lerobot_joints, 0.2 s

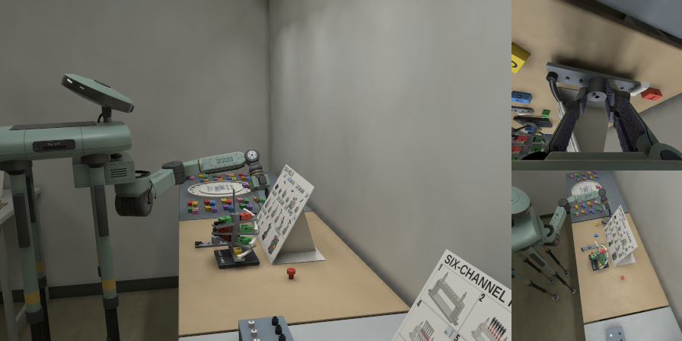R joints -59 95 84 74 57 86 -111, 805 102 907, 5 -53 -85, 100 9 0, 29. Torso joints 614. Base. Camera 38 -1697 1478, 36 91 -20, 93 -38 -2
{"j1.pos": -59.3, "j2.pos": 95.0, "j3.pos": 83.7, "j4.pos": 73.9, "j5.pos": 57.1, "j6.pos": 85.8, "j7.pos": -110.8, "grip.pos": 24, "t1.pos": 614.0, "forward.pos": 0.0, "left.pos": 0.0, "turn_left.pos": 0.0}

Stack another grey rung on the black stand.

{"j1.pos": -58.8, "j2.pos": 96.7, "j3.pos": 82.6, "j4.pos": 72.8, "j5.pos": 55.8, "j6.pos": 87.4, "j7.pos": -111.2, "grip.pos": 0, "t1.pos": 614.0, "forward.pos": -0.1, "left.pos": -0.2, "turn_left.pos": 0.0}
